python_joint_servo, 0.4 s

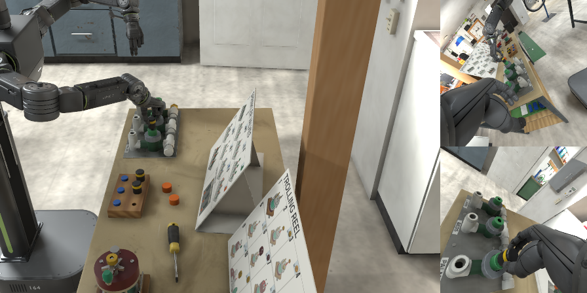R joints 97 50 -106 98 100 -43 -11, 551 -148 126, 0 0 -100, 57 82 0, 21, tips 12 22 104, 20 55 105, 5 56 105, -9 35 47, -18 35 43. L joints 119 76 -116 109 125 -65 -50, 443 281 203, 1 0 -100, -26 97 0, 31, tips 13 -17 105, 20 -61 105, 6 -61 105, -9 -34 55, -18 -32 50. Torso joints 737. Base. Camera 745 -1588 995, 3 82 -56, 100 -3 1
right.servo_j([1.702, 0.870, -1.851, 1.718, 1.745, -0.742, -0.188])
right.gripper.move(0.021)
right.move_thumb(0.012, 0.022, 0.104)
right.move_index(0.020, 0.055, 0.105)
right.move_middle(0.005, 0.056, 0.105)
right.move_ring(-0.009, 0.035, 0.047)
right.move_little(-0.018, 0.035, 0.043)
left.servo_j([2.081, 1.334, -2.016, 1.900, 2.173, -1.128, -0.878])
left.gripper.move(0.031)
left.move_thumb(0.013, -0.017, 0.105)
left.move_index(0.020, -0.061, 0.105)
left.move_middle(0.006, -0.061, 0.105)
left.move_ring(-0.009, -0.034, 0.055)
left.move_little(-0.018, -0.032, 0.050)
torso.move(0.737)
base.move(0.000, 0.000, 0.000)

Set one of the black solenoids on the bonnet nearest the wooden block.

right.servo_j([1.760, 0.821, -1.925, 1.929, 1.023, -0.971, 1.143])
right.gripper.move(0.006)
right.move_thumb(0.014, 0.040, 0.099)
right.move_index(0.018, 0.045, 0.102)
right.move_middle(0.005, 0.049, 0.102)
right.move_ring(-0.008, 0.035, 0.048)
left.servo_j([2.081, 1.332, -2.016, 1.899, 2.174, -1.128, -0.878])
left.move_middle(0.005, -0.061, 0.105)
